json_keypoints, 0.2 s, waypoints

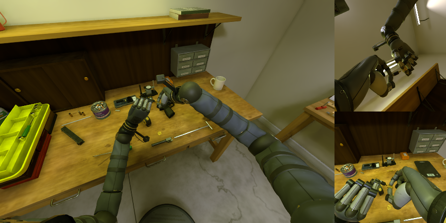R 550 74 228, 0 58 -81, 100 1 0, 1, tips 17 34 106, 19 56 108, 6 44 67, -10 41 59, -22 40 53. L 549 108 270, 91 -24 34, 42 52 -74, 0, tips 18 -37 106, 19 -51 108, 7 -45 65, -10 -42 58, -22 -41 53. Head 3 46. Camera 131 4 615, 69 4 -72, 5 -100 0
{"right": {"points": [550.7, 4.1, 325.8, 539.9, 73.9, 228.3, 560.4, 74.2, 228.3], "thumb": [17.1, 34.2, 106.3], "index": [18.6, 55.8, 107.5], "middle": [6.5, 43.6, 66.9], "ring": [-9.8, 41.0, 59.1], "little": [-21.6, 40.3, 53.4]}, "left": {"points": [440.4, 137.0, 229.5, 553.5, 112.8, 263.0, 545.1, 102.4, 277.9], "thumb": [17.8, -36.9, 106.3], "index": [19.2, -51.1, 107.6], "middle": [6.8, -44.7, 65.3], "ring": [-9.8, -42.2, 58.2], "little": [-22.0, -41.4, 52.7]}, "head": [0.054, 0.804]}

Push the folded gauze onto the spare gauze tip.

{"right": {"points": [549.5, 9.5, 329.6, 539.0, 79.2, 232.0, 559.0, 79.4, 232.0], "thumb": [17.4, 36.9, 105.1], "index": [18.6, 53.1, 106.2], "middle": [6.4, 43.6, 66.8], "ring": [-9.9, 41.1, 59.0], "little": [-21.4, 40.3, 53.3]}, "left": {"points": [440.1, 137.1, 229.8, 553.2, 112.9, 263.1, 544.9, 102.5, 278.0], "thumb": [18.4, -40.1, 105.2], "index": [20.1, -46.3, 103.9], "middle": [6.8, -44.7, 65.4], "ring": [-9.9, -42.2, 58.3], "little": [-21.7, -41.4, 52.7]}}
